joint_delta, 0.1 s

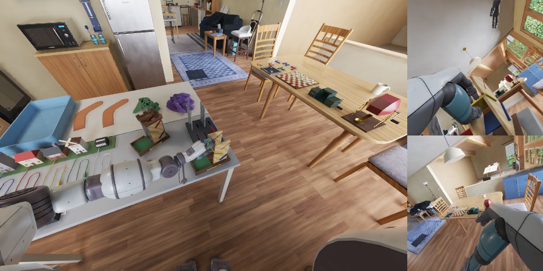R joints -14 55 86 138 71 -99 90, 338 -594 607, 72 31 -61, 36 -93 -5, 119, tips 21 -14 152, 30 130 154, 6 130 155. L joints 52 43 -83 106 65 21 -22, 571 -84 124, 47 -70 -53, -20 50 -84, 18, tips 21 -39 153, 29 -78 154, 6 -77 154. Torso joints 553. Base. Head -4 48. Camera 128 -6 731, 66 -5 -75, -8 -100 0

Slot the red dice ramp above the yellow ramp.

L501531508530505487504499t500501500i500500499m500500500 B500500500
